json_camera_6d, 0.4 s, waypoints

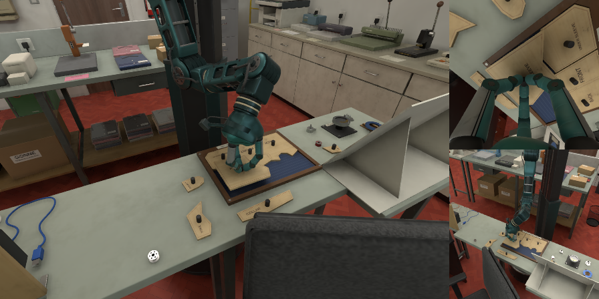R 44 43 618, 1 80 60, 62 -47 62, 6, tips 0 -11 152, 10 6 152, -10 6 152. Base. Camera 463, -3 -80 -60
{"arm": {"position": [0.044, 0.043, 0.618], "rotation": [-0.784, -0.362, 0.505, 0.621, -0.474, 0.624], "gripper": 0.006, "thumb": [0.000, -0.011, 0.152], "index": [0.010, 0.006, 0.152], "middle": [-0.010, 0.006, 0.152]}, "base": [0.000, 0.000, 0.000]}

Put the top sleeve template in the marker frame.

{"arm": {"position": [0.044, 0.056, 0.629], "rotation": [-0.784, -0.358, 0.507, 0.621, -0.478, 0.622], "gripper": 0.000, "thumb": [0.000, 0.002, 0.145], "index": [-0.008, -0.004, 0.141], "middle": [0.006, -0.004, 0.142]}, "base": [0.000, 0.000, 0.000]}
